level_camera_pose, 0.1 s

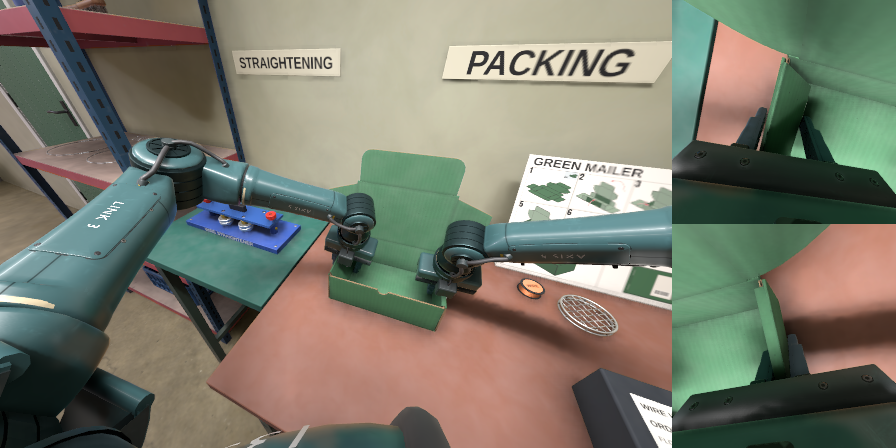R 236 434 339, 13 94 30, 94 -2 -34, 13. L 27 427 416, -7 95 30, 94 17 -30, 48. Base. Camera 453, 0 58 81, 100 0 0
R559608335513594530594498466013 L507607354493595530594517470048 B500500500

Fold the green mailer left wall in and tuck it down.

R560613335515594532594497465013 L506607355492595530594517470047
